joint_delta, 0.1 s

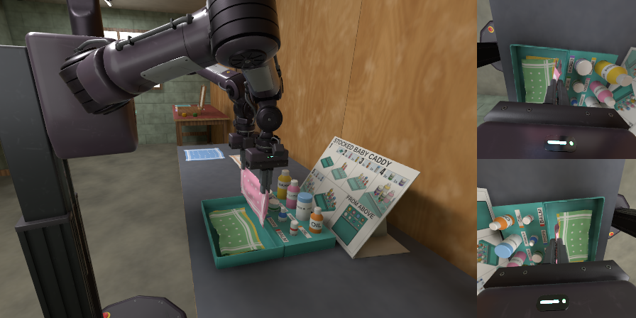R joints 115 49 -124 111 -70 10 69, 454 -238 190, 0 1 -100, -98 18 0, 2. L joints 106 0 -113 81 -69 19 71, 488 -44 191, 1 0 -100, 98 -17 1, 2. Torso joints 764. Base. Camera 104 -773 493, 42 85 -32, 90 -44 1

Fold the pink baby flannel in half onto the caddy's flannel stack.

R505515493497497498481499 L495481505480497500501499 B500500500
